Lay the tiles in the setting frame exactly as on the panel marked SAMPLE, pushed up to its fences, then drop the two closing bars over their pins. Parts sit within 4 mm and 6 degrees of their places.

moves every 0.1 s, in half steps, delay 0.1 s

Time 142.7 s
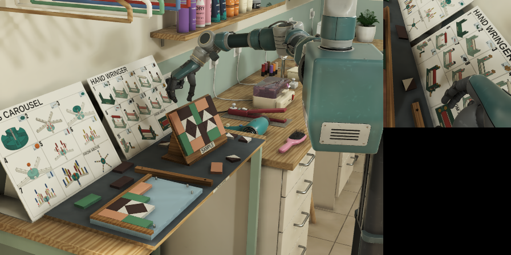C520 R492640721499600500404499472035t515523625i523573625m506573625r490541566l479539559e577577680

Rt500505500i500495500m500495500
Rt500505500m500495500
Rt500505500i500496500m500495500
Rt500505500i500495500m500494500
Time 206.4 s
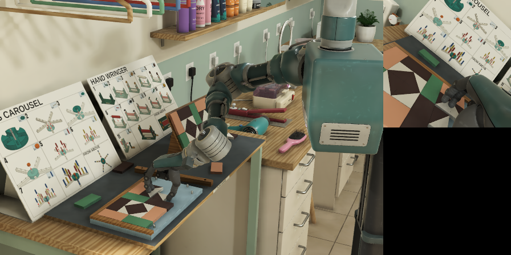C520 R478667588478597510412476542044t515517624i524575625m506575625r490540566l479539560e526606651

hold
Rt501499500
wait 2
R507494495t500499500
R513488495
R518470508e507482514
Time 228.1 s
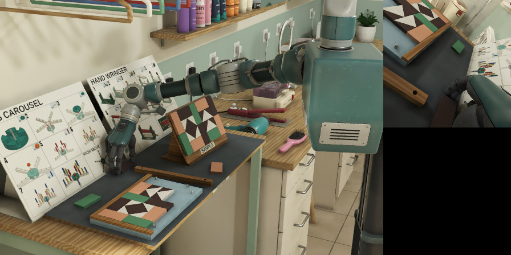C520 R447673645499600499458498409083t515498624i523595626m507596625r490540566l478539559e532604658

Ri500496500
Rt500506500i500496500m500495500
Rt500507500i500496500m500495500
Rt500508501i500495500
Ri500495500m500495500
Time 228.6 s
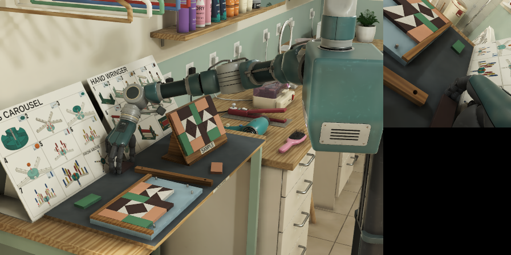C520 R447673646499600499458498409079t515498624i523591625m506595625r490540566l478539559e532604658

Rt500508501i500495500m500495500
Rt500507500i500495500m500495500
Ri500495500m500495500
Rt500504500i500501500m500495500
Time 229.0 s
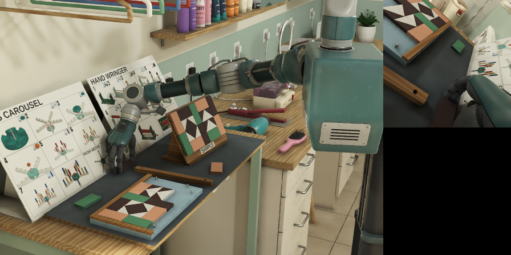C520 R447673646499600499458499409074t515499624i523585625m506592625r490540566l478539559e532604658

Rt500502500i500501500m500495500
Rm500495500
Rm500495500
Rm500495500
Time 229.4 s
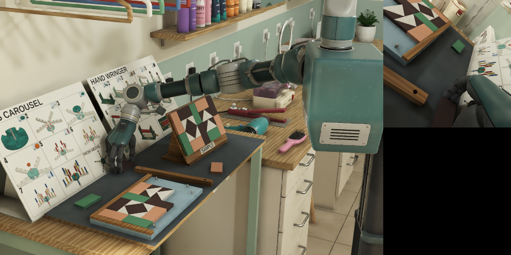C520 R447673646499600499458499409072t515500624i523585625m507588625r490540566l478539559e532604658

Rm500495500
Rm500495500
Rt500507501i500498500m500499500
Rt500512501i500496500m500497500r500500498l501500499
Rt500518501i500493500m500495500r500500497l501500497
hold
Rm500494499r500500497
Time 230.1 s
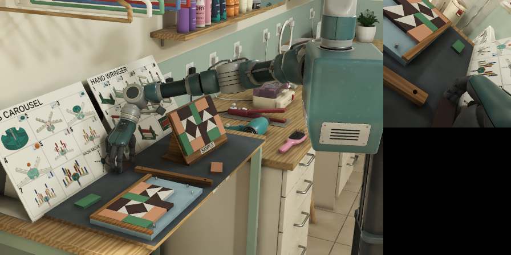C520 R447673646499600499458499409069t515500624i524585625m507585625r490540564l479540558e532604658

Rr500500497l500500498
Rl500500498
Rr500500497l500501498
R502502495
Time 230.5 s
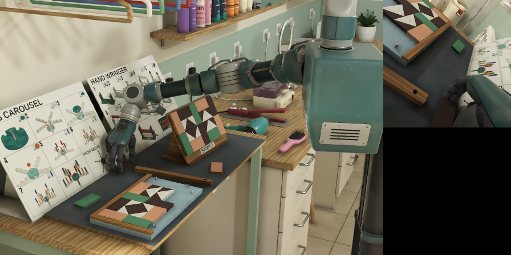C520 R447673646499600499458499409068t515501624i524584625m507585625r490540561l479540555e532604658

R504488494r500501497l500501498
R506470493498502501500
R512446487500512500500e529472532
R520436478500524500500t501515500r499501498l500501498e544464544
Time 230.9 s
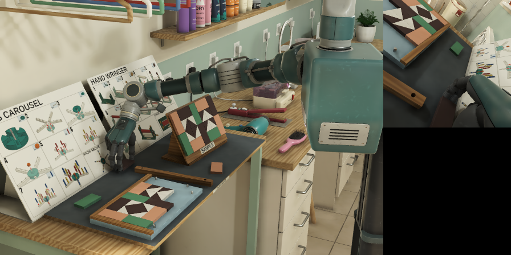C520 R448670645500600499457499410068t515502625i524585626m507585625r491541558l479541553e533603659

R528448471500532500500
R531470467498536501500
R530488466498538501500r500502499
R529496464500540500500
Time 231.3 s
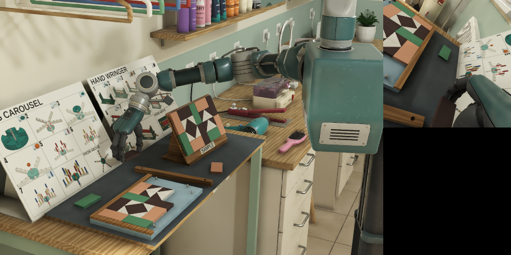C520 R453661640499600499438499422068t515502624i524585626m507585625r490542556l478542551e544597668

R529498464500540500500
R529498464498540501500
R530498466498538501500
R529498464500538500500
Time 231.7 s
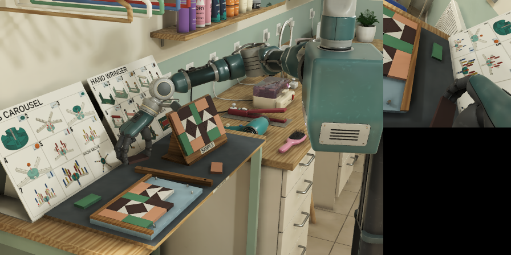C520 R458661633499600499418499442068t515502624i524585626m507585625r490543556l478542551e552593673

R529498464500538500500e514484508
R529498464499540498500e510494505
R528498466497540499500e510502503
R530500466500540500500
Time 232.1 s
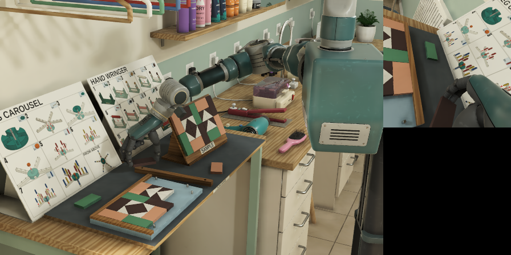C520 R464661626499600500406499467068t515502624i524585626m507585625r490543556l478542551e556591675

R528498466500540500500
R527500464500540500500
R527500464500538500500
R527498464500538500500
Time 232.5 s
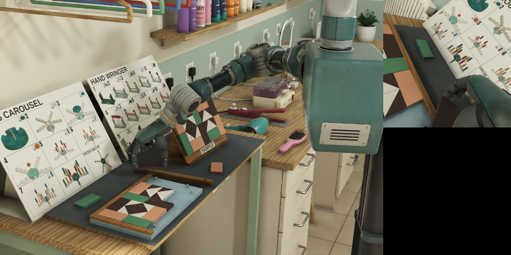C520 R469661620499600500400499494068t515502624i524585626m507585625r490543556l478542551e556594674

R528498466500540500500
R528500466500540500500
R528500466500538500500
R528500466500538500500e467520480
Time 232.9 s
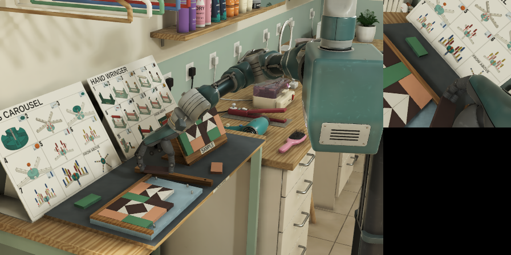C520 R474661614498600500402498522068t515502624i524585626m507585625r490543556l478542551e553598672

R525508470500536500500
R521516475500530500500
R515514484501518497500
hold
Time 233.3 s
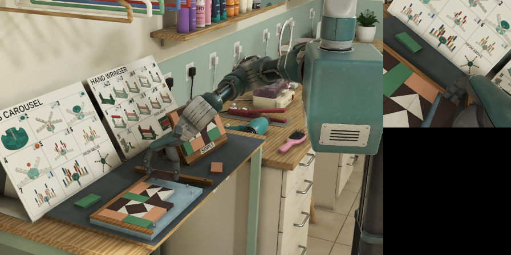C520 R479663608498600500410498544068t515502624i524585626m507585625r490543556l478542551e547603668

Rt502514500i499493500
R501500497
hold
hold
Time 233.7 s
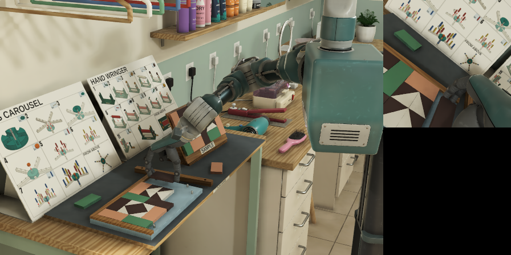C520 R479663608499600501411499545068t517502624i524585626m507585625r490543556l478542551e545604667

R493510498500502500500
R485522499
R487526498500502500500
R496522499
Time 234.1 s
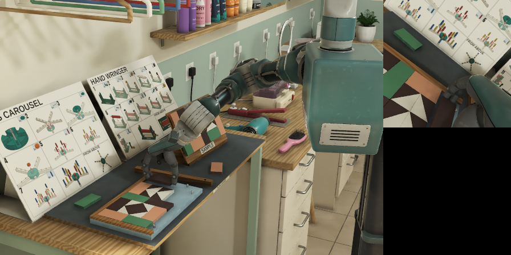C520 R477666608499600501411499546068t517502624i524585626m507585625r490543556l478542551e545605666

R502514499t499514500
R503508497
R500504494
R499504492t500511500i500494500m500495500
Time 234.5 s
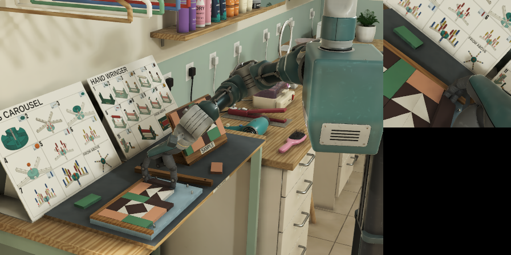C520 R477669608499600501411499546068t516502624i523585626m507585625r490543556l478542551e545607665

R504504492t501504500i500498500m500498500
R506504493t501500500i500501500m500501500
R510504492t501499500i500502500m500501500
R510502492t501498500i500502500m500502500
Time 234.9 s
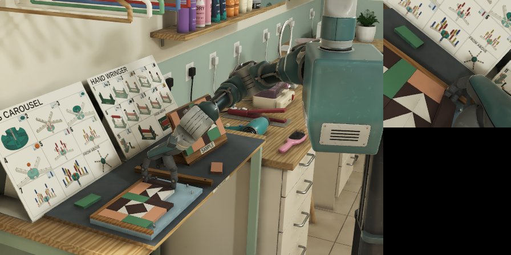C520 R477669608499600501411499546070t516501624i523586626m506587625r490543556l478542551e544607665

R510500492t501497500i500502500m500502500
R509498495t501496500i501503500m500504500
R510496498505500507500t500498500i501503500m500503500
R510492503507500514500t500501500
